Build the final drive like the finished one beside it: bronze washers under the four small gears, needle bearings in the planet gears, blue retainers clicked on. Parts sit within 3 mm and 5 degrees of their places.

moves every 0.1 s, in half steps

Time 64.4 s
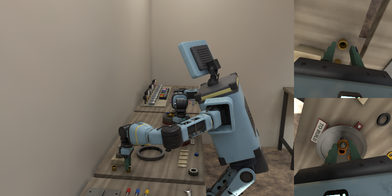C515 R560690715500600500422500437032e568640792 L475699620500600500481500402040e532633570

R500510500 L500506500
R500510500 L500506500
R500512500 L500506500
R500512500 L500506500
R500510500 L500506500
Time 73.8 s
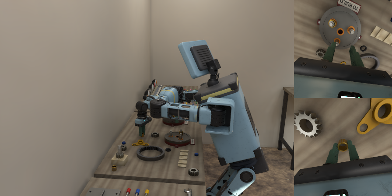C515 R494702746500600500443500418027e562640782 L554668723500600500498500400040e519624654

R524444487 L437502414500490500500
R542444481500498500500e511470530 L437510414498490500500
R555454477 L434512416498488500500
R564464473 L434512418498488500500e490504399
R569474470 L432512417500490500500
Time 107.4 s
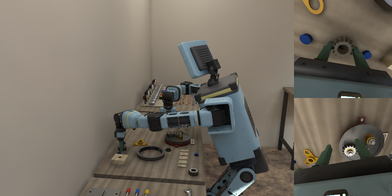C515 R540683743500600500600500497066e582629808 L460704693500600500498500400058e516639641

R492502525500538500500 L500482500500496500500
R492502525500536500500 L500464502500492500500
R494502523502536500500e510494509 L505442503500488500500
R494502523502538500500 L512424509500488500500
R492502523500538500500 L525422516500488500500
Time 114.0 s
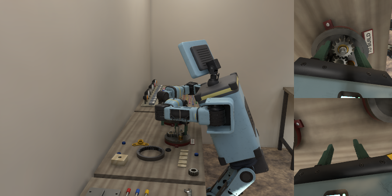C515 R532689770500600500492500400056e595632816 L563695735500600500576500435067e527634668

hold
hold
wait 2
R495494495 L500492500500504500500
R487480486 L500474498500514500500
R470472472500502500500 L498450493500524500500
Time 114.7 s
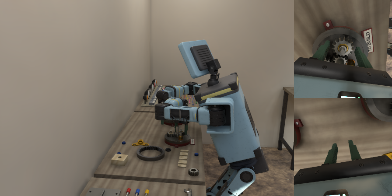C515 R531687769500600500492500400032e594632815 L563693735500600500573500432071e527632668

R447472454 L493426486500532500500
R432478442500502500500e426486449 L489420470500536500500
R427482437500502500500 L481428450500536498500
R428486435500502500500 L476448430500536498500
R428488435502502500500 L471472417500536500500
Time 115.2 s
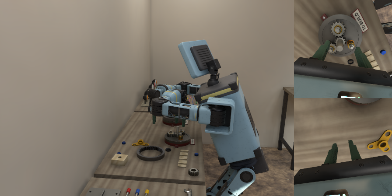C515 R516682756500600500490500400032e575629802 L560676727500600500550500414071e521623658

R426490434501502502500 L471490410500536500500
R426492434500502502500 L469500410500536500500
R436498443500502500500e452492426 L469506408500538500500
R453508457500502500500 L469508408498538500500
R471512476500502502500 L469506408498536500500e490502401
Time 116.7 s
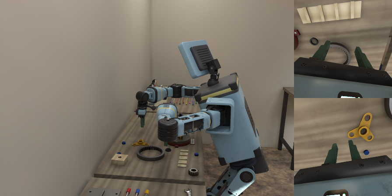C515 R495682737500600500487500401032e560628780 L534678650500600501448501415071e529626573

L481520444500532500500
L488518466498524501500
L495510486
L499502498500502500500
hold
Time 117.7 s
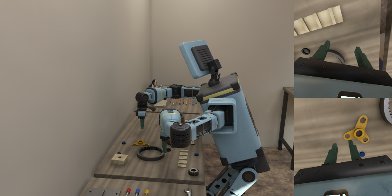C515 R495682730500600499492499400032e558629775 L536682636501600500438500422071e545628559

B468500559
B467500561
B470501556
B476501544
L498502501 B485500528
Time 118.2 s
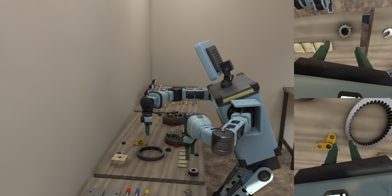C515 R503682699500600500512500401032e555628754 L561681614500600500454500411071e588628540

hold
hold
hold
hold
hold
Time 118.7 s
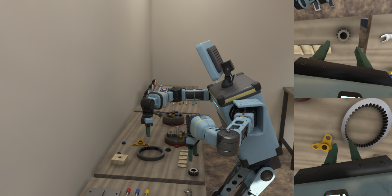C515 R504682694500600500515500401032e555628753 L565682612500600500457500410071e591628539

hold
hold
hold
hold
hold
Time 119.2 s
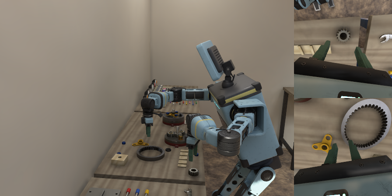C515 R505682694500600500515500401032e555628753 L565681612500600500457500410071e591628539

R496492516500488500500 L502514500
R487488534500476500500 L502532499
R479508559500470500500 L502552499
R475532574500466500500 L505562497
R480544563500466500500 L504556499
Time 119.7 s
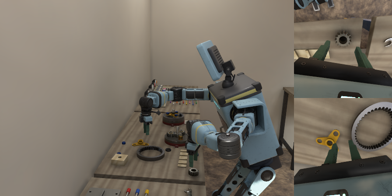C515 R501684706500600500535500406032e557630759 L566692611500600500457500410071e592632539

R488538540500472500500 L502540499500498500500
R494524517502484500500 L500522498
hold
R500500498500500500500
hold
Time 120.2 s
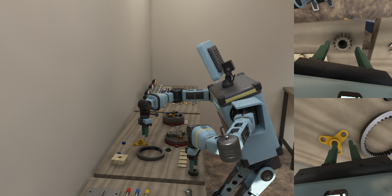C515 R499689711500600500548500412032e558632762 L566697611500600500458500409071e592635539

hold
L500506500500498502500
L498512500
L500522500500498500500
L500530500
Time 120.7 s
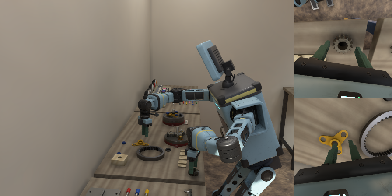C515 R499689711500600500547500412032e558632762 L566701611500600500459500409071e592636539

L500528500
L500520500
L500510500
hold
hold
L500500500500500500460
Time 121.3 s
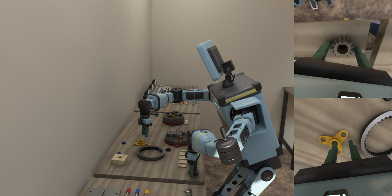C515 R499689711500600500547500412032e558632762 L566704611500600500459500409071e592638540

L500500500500500500460
L500500500500500500460
L500500500500500500490
L500500500500500500490
L500500500500500500490
L500496502
L501480506500504500500
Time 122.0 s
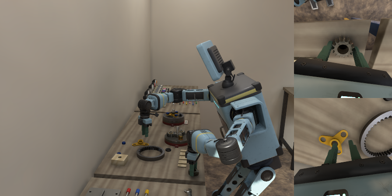C515 R499689711500600500547500412032e558632762 L566704611500600500459500409058e592638540

L498462516500506500500
L497454545500508500500e454484526
L494452575500510500500
R500500502 L493462593500510500500
L494474599500510500500
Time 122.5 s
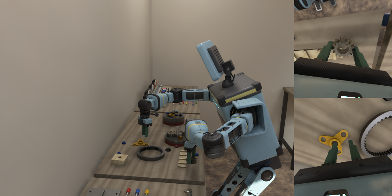C515 R499689711500600500547500412032e558632762 L565693629500600500452500412058e577636550

L494482599500510500500
L493484601500510500500e423496596
R500500500 L493484601500510500500
L493484601500510500500
L493484601502510500500
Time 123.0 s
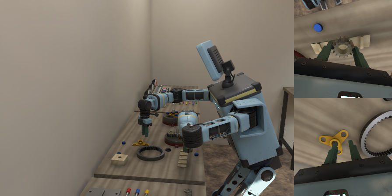C515 R499689711500600500547500412032e558632762 L563689656500600499443499418058e558636577

L494486599502510500500
L494484599500510500500
L493484601500512500500
L493484601502512500500
L493484601502510500500
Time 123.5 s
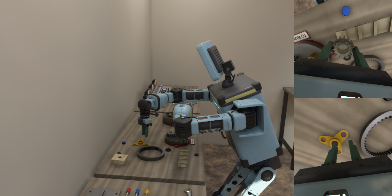C515 R499689711500600500547500412032e558632762 L562685681500600499436500423058e551635605

L494484599502510500500
L493486601502510500500
L492488599501510502500
L493492595500510502500
L494502575500508500500
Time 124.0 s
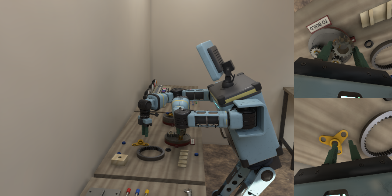C515 R499689711500600500547500412032e558632762 L561682710500600499429499430058e553632632

L494512550502508500500
L494510523
hold
hold
hold
hold
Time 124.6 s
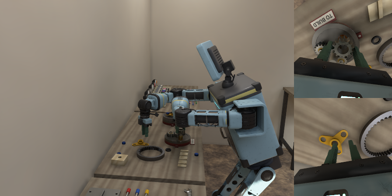C515 R499689711500600500547500412032e558632762 L560684715500600500427500432058e555633638

L500502500
L500506500
L500508500
L500506500
L500506500
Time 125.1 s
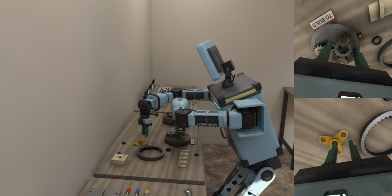C515 R499689711500600500547500412032e558632762 L560686715500600500427500432058e555633638

L500506500
L500508500
L500510500
L500510500
L500508500
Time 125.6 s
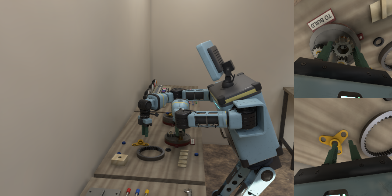C515 R499689711500600500547500412032e558632762 L560688715500600500427500432058e555635638

L500508500
L500510500
L500510498
L500510498
L500510500
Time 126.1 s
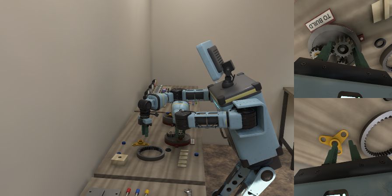C515 R499689711500600500547500412032e558632762 L560691715500600500427500432058e555636638

L500510500
L500510500
L500510500
L500508500
L500508500
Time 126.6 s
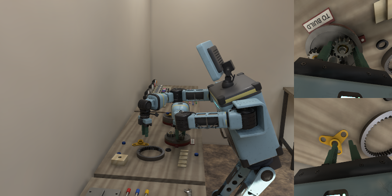C515 R499689711500600500547500412032e558632762 L560694715500600500427500432058e555638638

hold
hold
hold
L500500500500500500510
L500500500500500500508
hold
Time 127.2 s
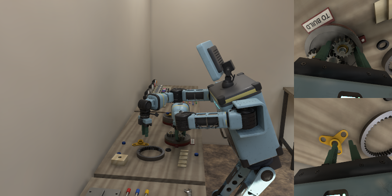C515 R499689711500600500547500412032e558632762 L560695715500600500427500432066e555638638

hold
L500488500
L500468500
L492446492500498500500
L479430478500494500500
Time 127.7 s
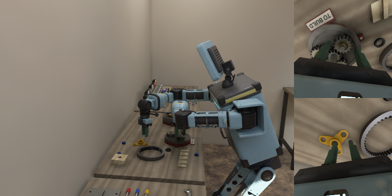C515 R499689711500600500547500412032e558632762 L559688714500600500427500432066e555635638

L460434461500492500500
L442460444498490500500
L430488433498488500500
L427508428500488500500
L428518426500488500500
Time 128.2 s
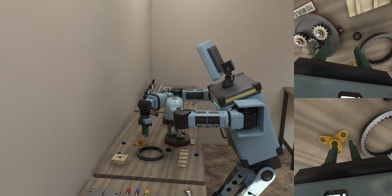C515 R499689711500600500547500412032e558632762 L546679701500600500433500426066e551630623

L428522426500488500500
R501500496500502500500 L429522429500488500500
R503502488500508500500 L429524429500488500500
R507506479500512500500 L427522428500488502500
R509508471500514500500e496498484 L427522428500488502500
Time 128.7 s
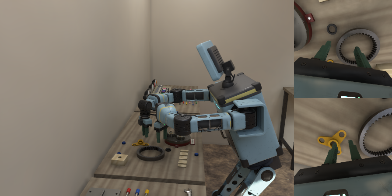C515 R500689709500600500544500410032e557633761 L526685682500600500442500418066e550633607

R511510466500516500500 L429522429500488500500
R511508464500518500500 L429522429498488500500
R513512464500518500500 L429524429498488500500
R511512464500516500500 L430526433500490502500
R511514466500516500500 L440528442500490502500
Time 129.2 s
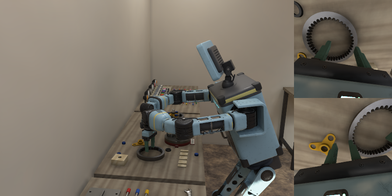C515 R503692700500600500529500404032e556634755 L506691663501600500452500413066e551635600

R510516467500516500500 L459530459500490500500
R508520475500516500500 L477524476500492500500
R506520485500514500500 L492512492
R503514495500510500500 L498500500500500502500
hold
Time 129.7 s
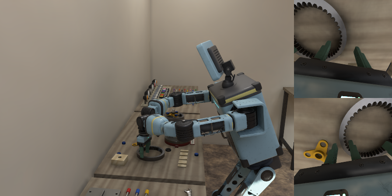C515 R505697693500600500515500401032e556637751 L498697655500600500457500410066e552637599

hold
L500500500
hold
R500504500500498500503 L500504500500500500468
R499510498 L502510500500498500500
R499518498 L502516500500496500500
R500520500 L500520500
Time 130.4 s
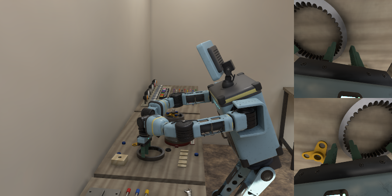C515 R505699693500600500516500401035e556638751 L499698655500600500458500409034e552638599

R500522500 L500524500
R500524500 L502524500
R500522500 L500520500
R500516500 L500516500
R500508500 L500510500
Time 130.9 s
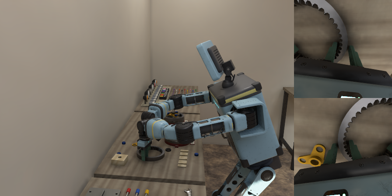C515 R505705693500600500516500401035e556641750 L499704655500600500458500409034e552641600

R500504500
hold
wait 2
R500500500500500500465 L500500500500500500466
hold
hold
